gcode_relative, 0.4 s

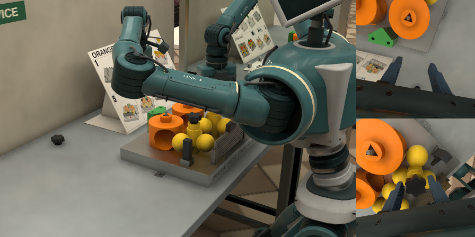R 310 -30 149, -1 0 -100, -64 -77 1, 49. L 483 140 209, 0 0 -100, -4 100 0, 54. Base. Camera -236 1103 644, 47 -79 -40, -86 -52 1

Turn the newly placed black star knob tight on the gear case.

T1 G91 G1 X1.4 Y-0.8 Z0.3 A0.5 B-0.1 C43.3 S49.2
